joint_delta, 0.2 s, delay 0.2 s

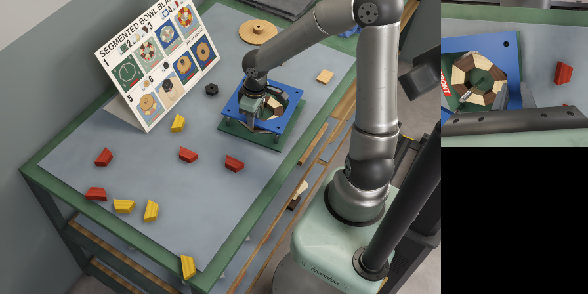R joints 54 21 48 128 -24 40 3, 411 -76 94, -1 1 -100, -13 99 1, 23. Torso joints 496. Camera -18 739 1162, 34 -50 -80, -84 -55 -1

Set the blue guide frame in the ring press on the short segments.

R476518477507472478525478
